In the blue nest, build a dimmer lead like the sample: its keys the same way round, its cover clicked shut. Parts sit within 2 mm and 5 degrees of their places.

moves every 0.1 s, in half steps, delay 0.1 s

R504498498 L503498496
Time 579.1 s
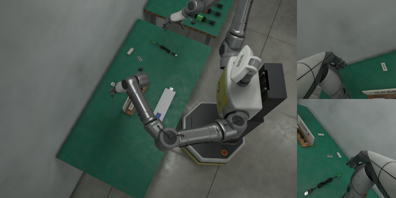C568 R535883529500600500400500504104t509490633i525612635m507613635r489613631e629778526 L456868408500600500600500496104t509510633i525388635m506387635r489387631e516821326

Ri499500500m500498500
Ri497500500m499479498r500489501
Ri494500500m498453484r499455493 L502498499
Ri493500499m500443458r499437468
Rm501460455r500449443
Rm502484469r500478451
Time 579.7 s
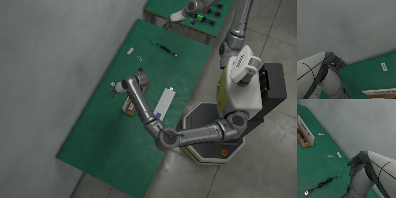C568 R536883529500600500400500504081t509490633i519612635m505563616r488565621e629778526 L456868408500600500600500496104t509510633i525388635m506387635r489387631e516821326

Rr501496478
Rm500499493r501500493
Rm500500495r501500497
hold
hold
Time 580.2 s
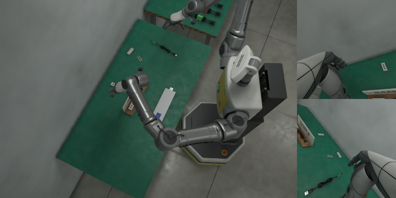C568 R536883529500600500400500504073t509490633i517612634m506547582r489543572e629778526 L456868408500600500600500496104t509510633i525388635m506387635r489387631e516821326

R501498497501498502500
R500498496503492501500
R500498496507482501500
R499500494513472502500
R496502493516462505500
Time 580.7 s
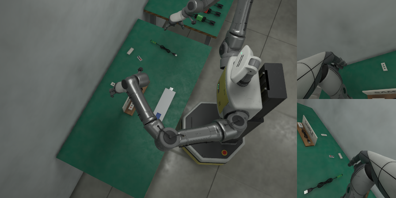C568 R535884528499600505400500492073t509490633i517612634m507547581r489543571e629780528 L456868408500600500600500496104t509510633i525388635m506387635r489387631e516821326

R495502491522452507500
R493504490524442508500
R490506489530432509500
R488508490536424513500
R484510490541418515500
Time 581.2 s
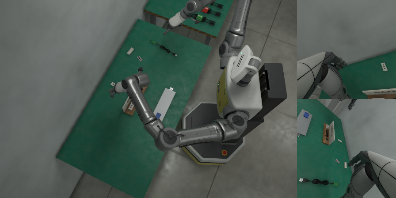C568 R532885527486596522415500447073t509490633i517612634m507547581r489543571e631786535 L456868408500600500600500496104t509510633i525388635m506387635r489387631e516821326

R481512490546412519500
R477516490550406522500e483554545
R471518488555400523500e476556544
R466520486560394525500e469562545
R461520482562392528500e465566545
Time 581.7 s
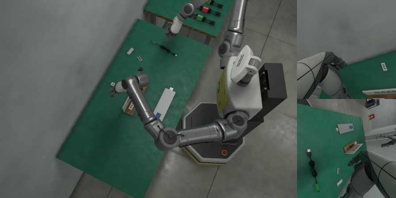C568 R523889525443576532481526405073t509490633i517612634m507547581r489543571e629800546 L456868408500600500600500496104t509510633i525388635m506387635r489387631e516821326

R458522479566388531500e457566543
R456524476569386532500e450566538
R452526473571386533500e442566532
R450528470571384533500 L503498496
R450528470573384532500
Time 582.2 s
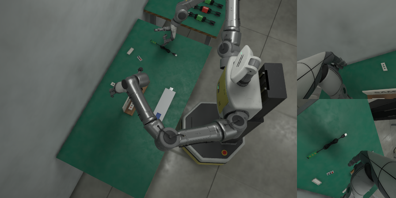C568 R510894518411544488545579458073t509490633i517612634m507547581r489543571e618816556 L456868408500600500600500496104t509510633i525388635m506387635r489387631e516821326

R450528470576386528500e422554516
R449528472576390526500e420548510
R449526475575394522500e416540503
R450528481575398518500e415534497
R448522487574402516500e413526489
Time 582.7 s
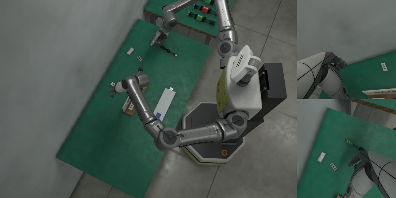C568 R498903509442553438516582555073t509490633i517612634m507547581r489543571e600829560 L456868408500600500600500496104t509510633i525388635m506387635r489387631e516821326

R449518493574410511500e418522486
R449510497570418509500e420514481
R449504502568426505500
R449496506565434504500
R452492507562442502500
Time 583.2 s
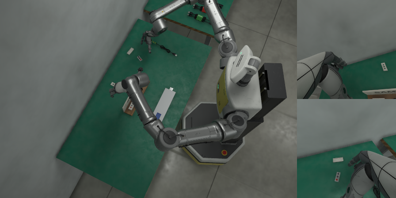C568 R485909509483587453453535581073t509490633i517612634m507547581r489543571e580833556 L456868408500600500600500496104t509510633i525388635m506387635r489387631e517821326

R455488508556450500500
R461484507548458497500
R467482506542466498500
R473482505533474499500
R479486504525482500500
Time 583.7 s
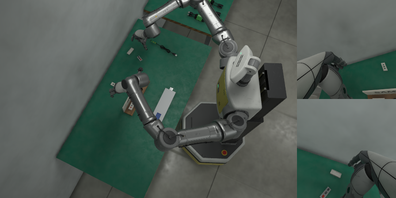C568 R474906514497600491423503563073t509490633i517612634m507547581r489543571e567833550 L456868408500600500600500496104t509510633i525388635m506387635r489387631e517821326

R488488502518488500500
R496494500511494499500
hold
R502496499
hold
hold
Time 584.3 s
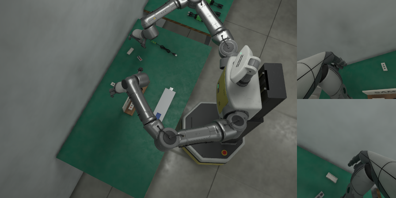C568 R472905515498600502418497557073t509490633i517612634m507547581r489543571e564833548 L456868408500600500600500496104t509510633i525388635m506387635r489387631e517821326

hold
hold
R503496496
R504496495
hold
R503496496
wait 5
R499508503t501504501i500492502 L494498476
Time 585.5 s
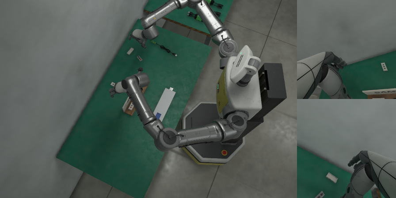C568 R472904515497600502418497557073t509490633i517612634m507547581r489543571e564832548 L456868408500600500600500496104t509510633i525388635m506387635r489387631e517821326

R494518505t501508501i499489502 L485498449
R490526507t502510501i500487501 L474498416
R489530508t502510500i500489499 L467498393
R488538511t501509500i500490496 L462500380
R485542515499498503500t502509497i500491493 L460498379
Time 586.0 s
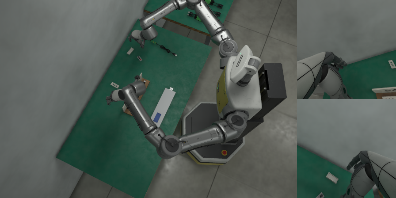C568 R470910516498600502418497557054t510501634i516597635m507547581r489543571e562835548 L451868393500600500600500496104t509510633i525388635m506387635r489387631e520822315

R484546517t502510493i500491490 L460498379
R484546517t502510490i500491492 L460498381
R487542514t502509491i500491496 L463498386
R486538512t502509495 L468500395
R488532511t502508498 L474498416
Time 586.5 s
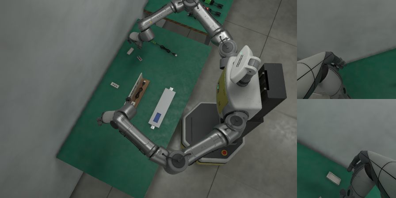C568 R465922521497600502418497556030t514517624i516581624m507547581r489543571e560841547 L440868362500600500600500496104t509510633i525388635m506387635r489387631e527826299

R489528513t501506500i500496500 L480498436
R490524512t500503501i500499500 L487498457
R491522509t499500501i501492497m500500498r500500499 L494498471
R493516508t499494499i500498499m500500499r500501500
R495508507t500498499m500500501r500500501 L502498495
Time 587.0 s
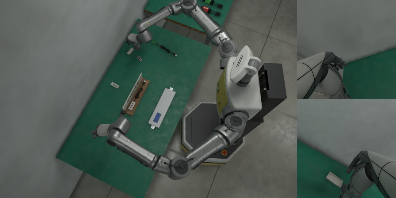C568 R462930524497600502417497556019t515525623i517574623m507547580r489543571e557846546 L435868347500600500600500496104t509510633i525388635m506387635r489387631e530828294

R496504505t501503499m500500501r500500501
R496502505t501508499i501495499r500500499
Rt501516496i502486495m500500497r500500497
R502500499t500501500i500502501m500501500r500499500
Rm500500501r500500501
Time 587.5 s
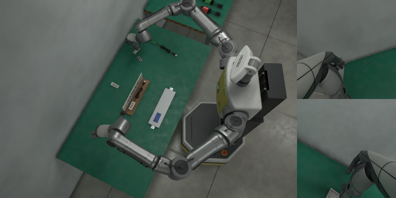C568 R460932525497600502418496556006t517533620i519565620m507547578r489544570e556847545 L435868346500600500600500496104t509510633i525388635m506387635r489387631e530828293

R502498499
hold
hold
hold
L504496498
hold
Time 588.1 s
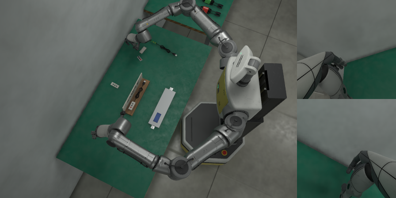C568 R460932525497600502418496556017t516527622i518574624m507547580r489544571e556847545 L435868346500600500600500496104t509510633i525388635m506387635r489387631e530828293

hold
hold
R526504498500502500500
R551510494
R567514494500504500500
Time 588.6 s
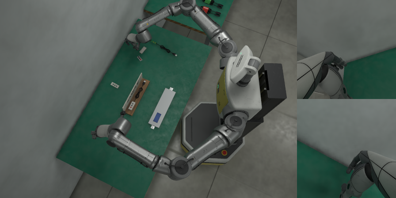C568 R463933525497600502418496557017t516527622i518575624m507547580r489544571e559847547 L435868346500600500600500496104t509510633i525388635m506387635r489387631e530828293

R571516494500504500500
R571518494501504497500
R566520493501504497500
R543526496
R520532499
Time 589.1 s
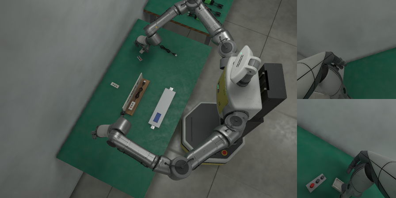C568 R479937524497600502420496560017t516527622i518575624m507547580r489544571e566846551 L435868346500600500600500496104t509510633i525388635m506387635r489387631e530828293

R506530499
R502520499
hold
R504504498
hold
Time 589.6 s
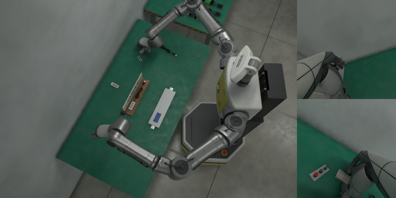C568 R481942524497600502420496560017t516527622i518575624m507547580r489544571e566849551 L435868346500600500600500496104t509510633i525388635m506387635r489387631e530828293

Rt500500501
Rt500501501i500498500
Rt500504501i500495500
hold
Rt501504500i501495500
Rt501504500i501495500
Rt501504500
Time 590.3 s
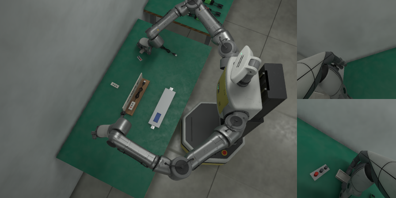C568 R481942524497600502420497560011t516531622i518570623m507547580r489544571e566849551 L435868346500600500600500496104t509510633i525388635m506387635r489387631e530828293

Rt500500501i499500500
Rt500501500i500499499m500500498r500500499
Rm500500497r500500497
Ri500498500
Rm500500498
R502496499
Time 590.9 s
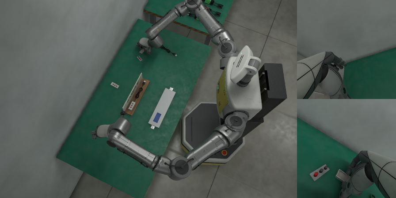C568 R481943524497600502420496560010t517532622i518569623m507547577r489544568e566849551 L435868346500600500600500496104t509510633i525388635m506387635r489387631e530828293

R502490499
R502482499
R502476499t500502500r500501499
R502476499
R502482499r500500499
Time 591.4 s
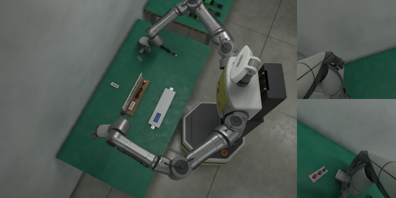C568 R481939524497600502420496560010t517531622i518569624m507547576r489544568e567847551 L435868346500600500600500496104t509510633i525388635m506387635r489387631e530828293

R502490499i501497499
hold
hold
hold
hold
R502472499
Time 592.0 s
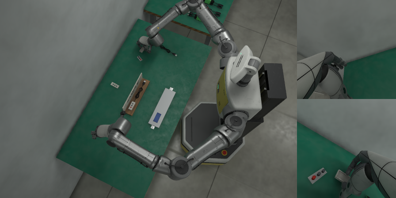C568 R481938524497600502420497560010t517531622i519568624m507547576r489544567e567846552 L435868346500600500600500496104t509510633i525388635m506387635r489387631e530828293

R502444499
R502420499e510460502
R503410494
R506410477
R510422454
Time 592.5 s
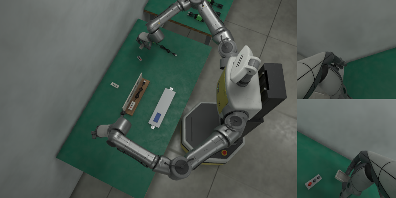C568 R481923524497600502420496560010t516531622i519568624m507547576r489544567e570838553 L435868346500600500600500496104t509510633i525388635m506387635r489387631e530828293

R515452420499498498500
R520482391499496498500
R523498375499494498500
R524498373499494498500
R525498374499494498500e423512452
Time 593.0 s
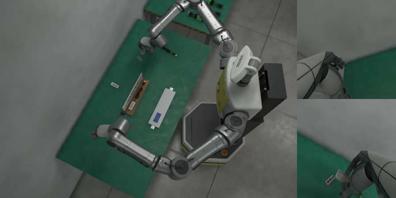C568 R485913502497600502419497558010t516531622i519568624m507547576r489544567e564836549 L435868346500600500600500496104t509510633i525388635m506387635r489387631e530828293

R525500374e415514441
R525498374500496500500e414516434
R525498374499494498500e416518426
R524500377499494498500
R524500377501494497500
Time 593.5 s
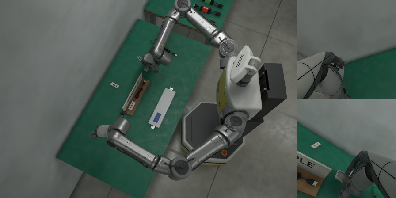C568 R491913470497600501416497554010t516531622i519568624m507547576r489544567e543839534 L435868346500600500600500496104t509510633i525388635m506387635r489387631e530828293

R524498377500494500500
R524498377499494498500
R526498376499494498500i500499500
R526498376e443494381
R525500379499496498500e451478372
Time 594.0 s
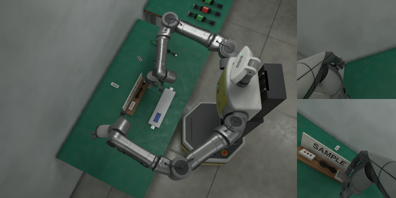C568 R498913434499600501413498550010t517531622i519569624m507547576r489544567e522843501 L435868346500600500600500496104t509510633i525388635m506387635r489387631e530829293

R523500380499494498500e463468373
R524504382498494501500e473480374
R523512389498494501500e483484376
R520526404e489502397
R517544424497496499500e495528412
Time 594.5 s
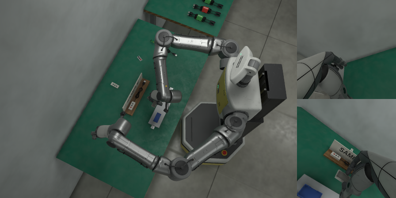C568 R503914406499600501411499546010t517531622i518569624m507547576r489544567e516838474 L435868345500600500600500496104t509510633i525388635m506387635r489387631e530828293

R513558446e497546438
R508562464e498550458
R507562478
R505556488
R504542495
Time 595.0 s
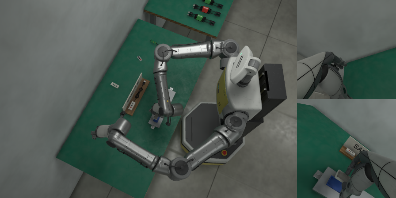C568 R506930391500600501411500545010t517531622i518569624m507547576r489544567e515849457 L435868346500600500600500496104t509510633i525388635m506387635r489387631e530828293

R504526498
R503512501
L504498503
R501498502
hold
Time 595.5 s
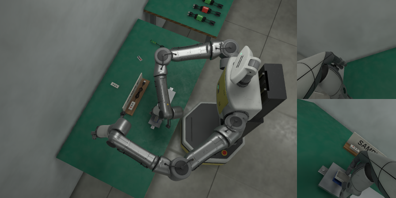C568 R506936391499600500411499545010t517531622i518569624m507547576r489544567e515851457 L435868346500600500600500496104t509510633i525388635m506387635r489387631e530828293

hold
hold
R502498504
R503498505
hold
R502498504
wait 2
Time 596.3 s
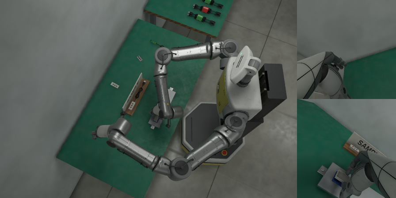C568 R506936391499600500411499545010t517531622i518569624m507547576r489544567e515851457 L435868346500600500600500496104t509510633i525388635m506387635r489387631e530828293

R504502503505500504500
R505506506509498509500
R505508506509498509500
R505506504506500508500
R504506503
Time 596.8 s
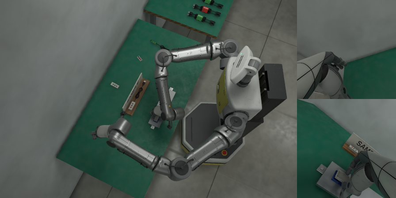C568 R506937392495600505410493544010t517531622i518569624m507547576r489544567e515851454 L435868345500600500600500496104t509510633i525388635m506387635r489387631e530828293

R503504501
R502502499499500498500
R504500498495500496500
R503502501493500495500
R500502504493500495500
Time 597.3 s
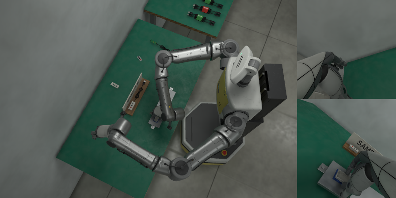C568 R507938391495600504411494544010t517532622i518569624m507547576r489544567e516852453 L435868346500600500600500496104t509510633i525388635m506387635r489387631e530828293

R500502504494500497500
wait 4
Rt500501500i500499500
Rt500499500i500501500
hold
Rt500498500i500502500
Rt500498500
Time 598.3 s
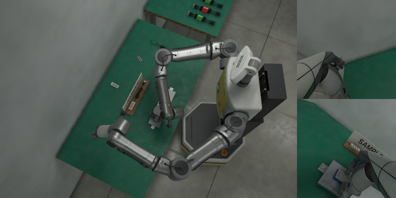C568 R506939392497600501410497544012t516530622i518571624m507547576r489544567e515853456 L435868346500600500600500496104t509510633i525388635m506387635r489387631e530828293

Rt499496500i499504500
Rt499498500m500500502r500500502
Rm500500503r500500503
Rr500500503
Rm500500502
Rr500500501
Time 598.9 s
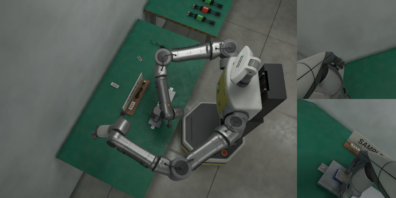C568 R506939392497600501410497544016t516528622i517574624m507547579r489544570e515853456 L435868346500600500600500496104t509510633i525388635m506387635r489387631e530828293

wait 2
R504472507500502500500t500502499i500497499
R505448518500506500500t500503499m500500498r500500499
R508448554500520500500t500501499i500498499m500501500r500500501
R514466592500534500500t500502500i500498499m500500499r500500499e497464556 Le497504504
R516484618500544500500t500500501i500500501m500500501r500500501e500450561
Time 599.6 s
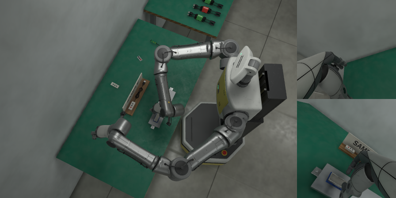C568 R508931399497600501415497553013t516530622i518572623m507547579r489544571e515846464 L435868345500600500600500496104t509510633i525388635m506387635r489387631e530828293

R515494625502548499500i500500501m500500501e503458566
R516498627502548499500e507474573
R516500627502548499500e510472571
R516500627503548496500e514480583
R517498629503550496500e520496595
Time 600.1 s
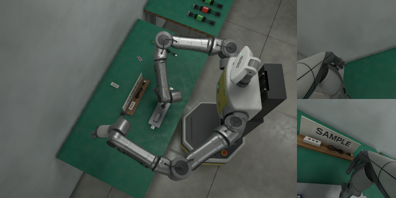C568 R511929431497600501444497583013t516530623i518572624m507547580r489544571e517837483 L435868346500600500600500496104t509510633i525388635m506387635r489387631e530828293

R519500628502548499500e527504603
R517502629502548499500e534502604
R516500627502548499500e540494603
R517500629502550499500
R518498626502548499500
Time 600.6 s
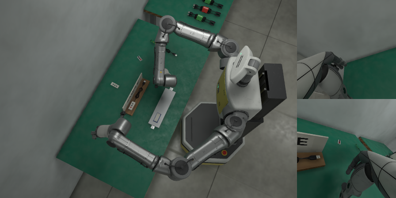C568 R514929460499600502479498598013t516530623i518572624m507547580r489544571e524836505 L435868346500600500600500496104t509510633i525388635m506387635r489387631e530828293

R518500626502548499500
R516500627502548499500
R516500627502548499500
R517498624502546499500
R517498620502546499500
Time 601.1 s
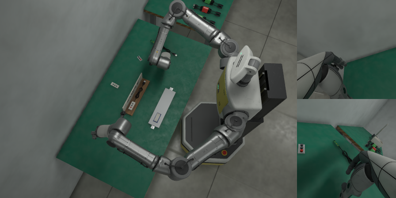C568 R518929493500600503523497597013t516530623i518572624m507547580r489544571e541835531 L435868346500600500600500496104t509510633i525388635m506387635r489387631e530828293

R515498612500542500500
R513500599500538500500
R511508578502528499500e536498526
R509518556502516499500e518504513
R505520536503508501500e505510504
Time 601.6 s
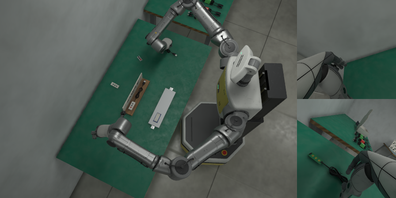C568 R522931522502600502556497583013t516530623i518572624m507547580r489544571e558834545 L435868346500600500600500496104t509510633i525388635m506387635r489387631e530828293

R505516518
R503508505
hold
R502498499
hold
hold
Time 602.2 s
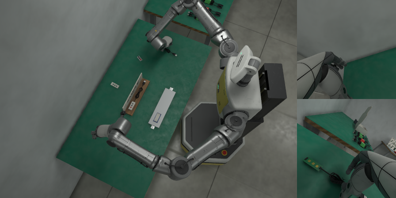C568 R522934526502600503558496581013t516530623i518572624m507547580r489544571e559835546 L435868346500600500600500496104t509510633i525388635m506387635r489387631e530828293

hold
R501498497
hold
R501498497
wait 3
R504514500
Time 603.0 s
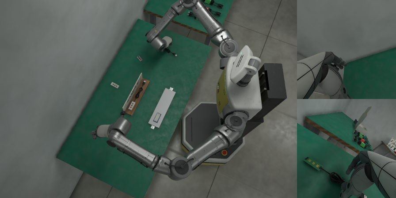C568 R522934525502600503558496581013t516530623i518572624m507547580r489544571e559835546 L435868346500600500600500496104t509510633i525388635m506387635r489387631e530828293

R505530502
R504534503
R502526499
R502518499
R502512499
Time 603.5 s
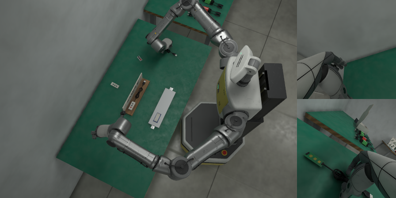C568 R523941525502600503558496581013t516530623i518572624m507547580r489544571e557838545 L435868346500600500600500496104t509510633i525388635m506387635r489387631e530828293

hold
R502500499
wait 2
Rt501504500i501496500
Rt501505500i501494500
Rt501505500
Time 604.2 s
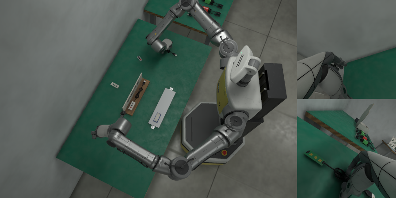C568 R522942526502600503558496581010t517532622i518570624m507547580r489544571e556839545 L435868346500600500600500496104t509510633i525388635m506387635r489387631e530828293

Rt501505500i500494500
Rt501505500i500494500
Rt500502500i500494500
Rt500503499i500496498r500500499
Rt501507497i502493496m500500497r500500497
